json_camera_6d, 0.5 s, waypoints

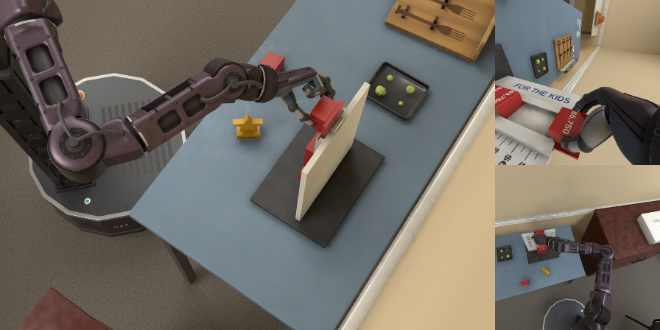R 132 -104 1157, 68 65 35, 58 -76 28, 40, tips 12 9 105, 20 62 105, 5 62 105, -9 36 47, -18 35 43. Base. Camera 1360, -3 -37 -93
{"arm": {"position": [0.132, -0.104, 1.157], "rotation": [-0.447, -0.008, 0.895, 0.582, -0.762, 0.283], "gripper": 0.040, "thumb": [0.012, 0.009, 0.105], "index": [0.020, 0.062, 0.105], "middle": [0.005, 0.062, 0.105], "ring": [-0.009, 0.036, 0.047], "little": [-0.018, 0.035, 0.043]}, "base": [0.000, 0.000, 0.000]}

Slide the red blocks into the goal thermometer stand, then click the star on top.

{"arm": {"position": [0.135, -0.075, 1.227], "rotation": [-0.446, -0.008, 0.895, 0.582, -0.762, 0.284], "gripper": 0.026, "thumb": [0.013, 0.035, 0.100], "index": [0.019, 0.049, 0.102], "middle": [0.004, 0.049, 0.101], "ring": [-0.009, 0.036, 0.047], "little": [-0.018, 0.035, 0.043]}, "base": [0.000, 0.000, 0.000]}
